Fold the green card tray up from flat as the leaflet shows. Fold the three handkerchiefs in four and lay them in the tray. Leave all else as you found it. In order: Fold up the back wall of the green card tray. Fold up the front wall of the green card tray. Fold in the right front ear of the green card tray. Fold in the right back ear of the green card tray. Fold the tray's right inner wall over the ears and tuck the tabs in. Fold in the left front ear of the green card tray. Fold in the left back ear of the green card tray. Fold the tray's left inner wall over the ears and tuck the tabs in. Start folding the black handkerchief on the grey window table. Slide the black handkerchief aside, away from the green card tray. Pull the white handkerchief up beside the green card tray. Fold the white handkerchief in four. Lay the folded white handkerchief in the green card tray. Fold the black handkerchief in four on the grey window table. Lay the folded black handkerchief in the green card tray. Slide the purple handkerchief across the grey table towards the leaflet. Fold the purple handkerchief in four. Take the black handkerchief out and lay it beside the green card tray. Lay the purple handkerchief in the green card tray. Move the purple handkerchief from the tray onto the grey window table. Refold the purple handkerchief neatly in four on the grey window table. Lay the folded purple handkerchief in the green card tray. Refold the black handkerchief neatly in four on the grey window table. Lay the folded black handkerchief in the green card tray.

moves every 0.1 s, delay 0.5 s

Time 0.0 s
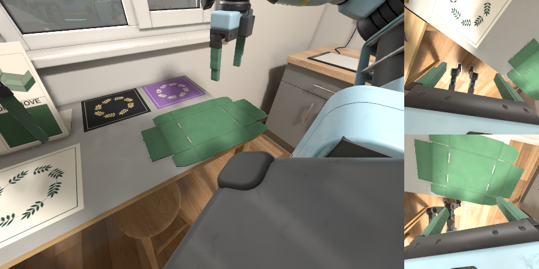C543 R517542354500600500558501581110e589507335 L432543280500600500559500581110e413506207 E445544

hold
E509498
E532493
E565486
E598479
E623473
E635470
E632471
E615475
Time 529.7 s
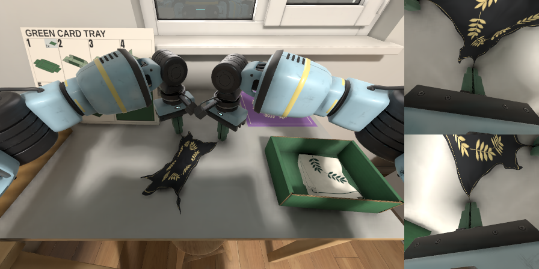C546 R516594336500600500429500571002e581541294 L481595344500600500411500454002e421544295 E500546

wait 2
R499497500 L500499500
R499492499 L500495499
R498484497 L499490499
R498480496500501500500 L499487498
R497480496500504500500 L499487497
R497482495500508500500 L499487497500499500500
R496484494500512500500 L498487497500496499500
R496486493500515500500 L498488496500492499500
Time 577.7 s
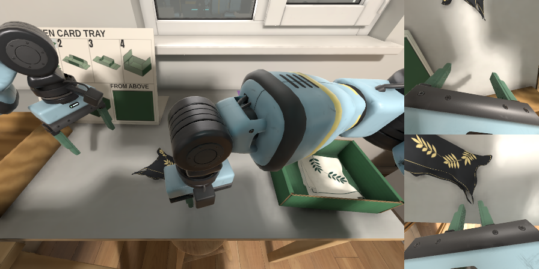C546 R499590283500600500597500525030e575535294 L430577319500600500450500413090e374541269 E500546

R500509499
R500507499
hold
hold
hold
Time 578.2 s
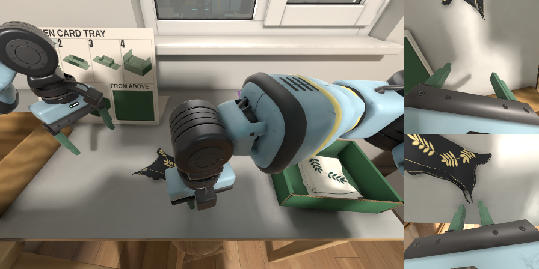C546 R499590283500600500597500526030e575535294 L430577319500600500450500413090e374541269 E500546

hold
R500501500
R500502500
R500502500
R500502500500500500495
R500502500
R500502500
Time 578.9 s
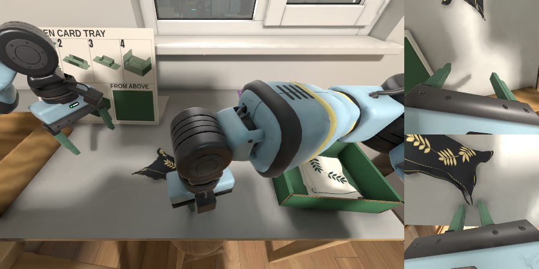C546 R499593282500600500597500526030e575537295 L430577319500600500450500413090e374541269 E500546

hold
R500502500500500500495
hold
hold
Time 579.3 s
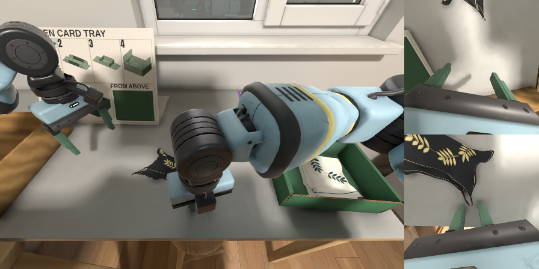C546 R499593282500600500597500526029e575537295 L430577319500600500450500413090e374541269 E500546

hold
R501501500500500500495
hold
hold
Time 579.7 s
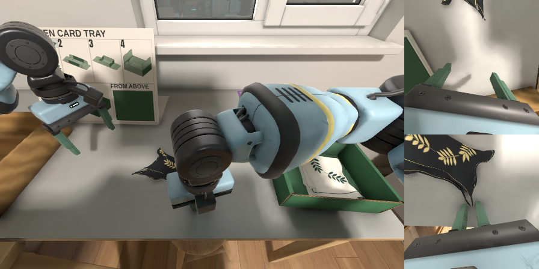C546 R499594282500600500597500526020e575538295 L430577319500600500450500413090e374541269 E500546

R500502500
R500502500500500499495
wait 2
R500501500
R500501500500500500495
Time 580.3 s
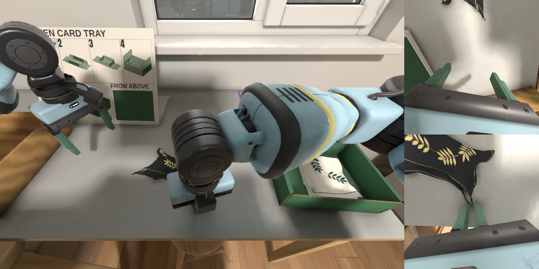C546 R499594282500600500597500526015e575538295 L430577319500600500450500413090e374541269 E500546

R500501500500500500495
hold
R501502500
hold
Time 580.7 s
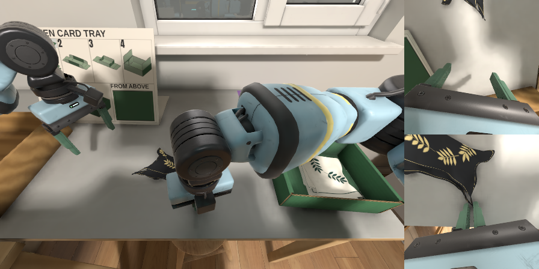C546 R499594282500600500597500526010e575537295 L430577319500600500450500413090e374541269 E500546

hold
R501501500
hold
hold
R501502500
hold
hold
hold
R501501500
hold
hold
R501502500
hold
hold
hold
R501501500
hold
hold
R501502500
hold
hold
R501501500
hold
hold
R501502500
hold
hold
R501501500
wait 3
R500502500
hold
hold
R501501500
hold
hold
L500500500
R500502500
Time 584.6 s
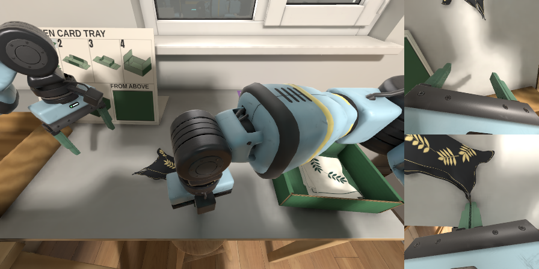C546 R499594282500600500597500525002e575538295 L430577319500600500450500413090e374541269 E500546

hold
hold
R500501500
hold
hold
hold
hold
hold
R500502500
hold
R500501500
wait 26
R500499500
hold
R500498501
R500497500
R500497500
hold
hold
hold
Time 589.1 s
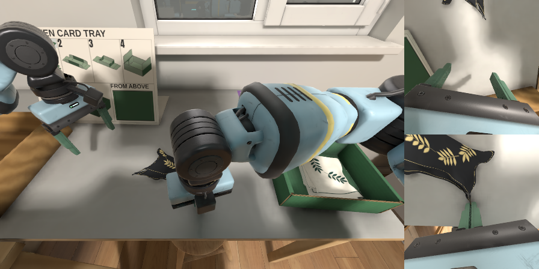C546 R499593282500600500597500526002e575538295 L430577319500600500450500413090e374541269 E500546

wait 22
R500496501
R499492503
R498488504
R497486505500501501500
R496485505501502502500
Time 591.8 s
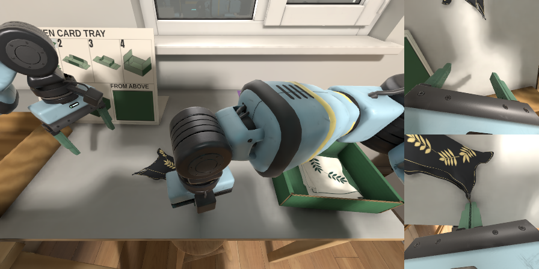C546 R499593282500600500597500526002e575537295 L430577319500600500450500413090e374541269 E500546

R496486506501504502500
R495486506500506503500
R494488506500507503500
R495491504501505503500
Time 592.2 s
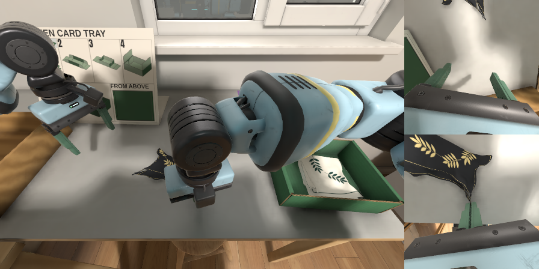C546 R499590283500600500597500525002e575536294 L430577319500600500450500413090e374541269 E500546

R496493503501504502500
hold
hold
hold
